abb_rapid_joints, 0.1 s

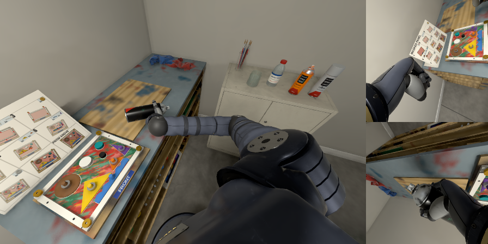R joints 35 42 -54 119 -5 -86 -99, 580 -259 1050, 92 -38 11, 14 4 -99, 35, tips 15 22 123, 21 75 125, 4 68 125, -12 74 121, -28 104 103. L joints 72 108 -50 110 112 -73 -14, 376 482 1241, 0 0 -100, -94 34 0, 0, tips 21 -44 81, 17 -48 125, 6 -43 75, -10 -40 66, -22 -39 60. Torso joints 789. Base. Head -40 49. Camera 110 -50 1498, 50 -42 -75, -64 -77 0
T_ROB_R: MoveAbsJ [34.6,41.8,-54.0,118.6,-5.1,-86.5,-99.4], vmax, fine, tool0;
T_ROB_R: g_MoveTo 34.9;
T_ROB_R: Set_thumb [15.3,22.0,123.1];
T_ROB_R: Set_index [21.4,75.4,124.5];
T_ROB_R: Set_middle [4.4,68.3,125.1];
T_ROB_R: Set_ring [-12.4,73.7,121.4];
T_ROB_R: Set_little [-27.5,103.8,102.5];
T_ROB_L: MoveAbsJ [71.7,107.9,-49.7,109.6,112.5,-73.4,-13.7], vmax, fine, tool0;
T_ROB_L: g_MoveTo 0.0;
T_ROB_L: Set_thumb [21.0,-44.1,80.6];
T_ROB_L: Set_index [17.2,-47.8,124.5];
T_ROB_L: Set_middle [6.1,-43.5,74.6];
T_ROB_L: Set_ring [-9.9,-40.2,66.0];
T_ROB_L: Set_little [-22.5,-39.0,59.6];
Set_torso [789.3];
Set_base [0.0,0.0,0.0];
Set_head [-40.1,49.0];

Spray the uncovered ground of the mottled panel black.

T_ROB_R: MoveAbsJ [33.4,40.7,-51.8,118.8,-3.7,-85.4,-95.5], vmax, fine, tool0;
T_ROB_R: g_MoveTo 20.5;
T_ROB_R: Set_thumb [18.2,45.7,118.0];
T_ROB_R: Set_index [20.4,60.9,122.3];
T_ROB_R: Set_middle [4.7,60.0,122.1];
T_ROB_R: Set_ring [-12.4,68.9,120.3];
T_ROB_R: Set_little [-27.3,103.9,102.6];
T_ROB_L: MoveAbsJ [71.7,108.0,-49.8,109.7,112.5,-73.3,-13.8], vmax, fine, tool0;
T_ROB_L: Set_thumb [21.6,-44.1,80.7];
T_ROB_L: Set_index [17.8,-48.3,124.7];
T_ROB_L: Set_middle [6.1,-43.7,74.5];
T_ROB_L: Set_ring [-9.9,-40.2,65.9];
T_ROB_L: Set_little [-22.4,-38.7,59.8];
Set_head [-40.2,49.0];
